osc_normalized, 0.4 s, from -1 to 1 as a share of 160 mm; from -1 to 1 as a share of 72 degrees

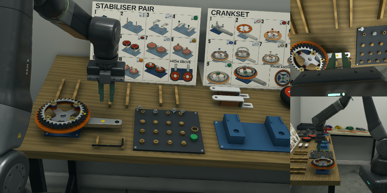R 462 -236 99, 0 0 -100, -11 -99 0, 19. Base. Camera -441 -231 737, 81 -11 -57, -10 -99 5

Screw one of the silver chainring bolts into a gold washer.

[0.249, -0.462, -0.072, 0.000, 0.000, 0.000, 0.65, 0.000, 0.000, 0.000]
